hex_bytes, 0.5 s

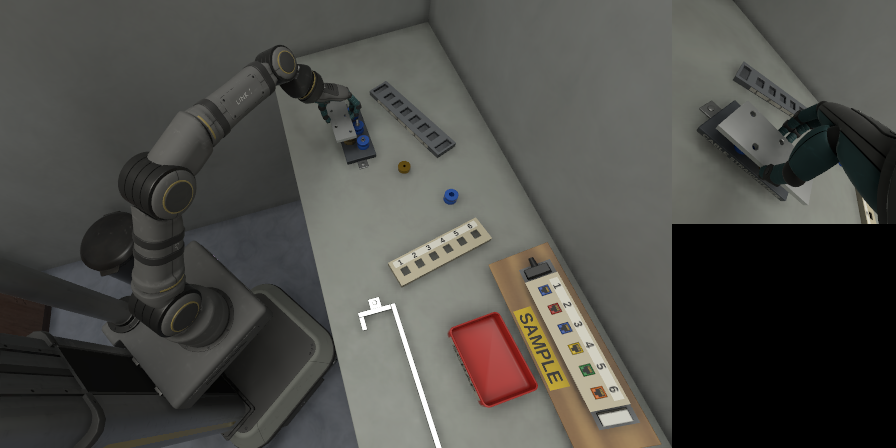R -69 654 598, 0 100 0, 97 0 24, 42, tips 13 12 104, 18 67 105, 3 67 105. Base. Camera 1536, -11 90 43, 99 12 0

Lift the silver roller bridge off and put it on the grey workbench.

80348A949800800800A84800800800800800800800800800800800800
